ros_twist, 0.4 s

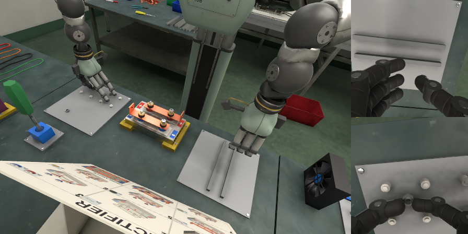R 487 -321 18, 0 0 -100, 0 100 0, 7, tips 0 -14 129, 23 91 138, 0 11 130, -23 95 136. L 525 281 119, 0 -1 -100, -100 -5 0, 13, tips 0 16 145, 23 -15 146, 0 -15 147, -23 -15 147. Base. Camera 903 200 517, -66 -23 -72, -44 89 12

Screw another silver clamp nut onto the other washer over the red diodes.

right_twist: {linear: {x: -0.002, y: 0.046, z: 0.164}, angular: {x: -0.01, y: 0.00, z: 0.95}}
right_gripper: {position: 0.000}
right_thumb: {thumb_x: 0.000, thumb_y: 0.000, thumb_z: 0.000}
right_index: {index_x: 0.000, index_y: -0.003, index_z: 0.002}
right_middle: {middle_x: 0.000, middle_y: 0.000, middle_z: 0.000}
right_ring: {ring_x: 0.000, ring_y: 0.000, ring_z: -0.003}
left_twist: {linear: {x: 0.001, y: -0.001, z: 0.000}, angular: {x: 0.00, y: 0.00, z: 0.00}}
left_gripper: {position: 0.014}
left_thumb: {thumb_x: 0.000, thumb_y: 0.000, thumb_z: 0.000}
left_index: {index_x: 0.000, index_y: 0.000, index_z: 0.000}
left_middle: {middle_x: 0.000, middle_y: 0.000, middle_z: 0.000}
left_ring: {ring_x: 0.000, ring_y: 0.000, ring_z: 0.000}
cmd_vel: {linear: {x: 0.000, y: 0.000}, angular: {z: 0.000}}
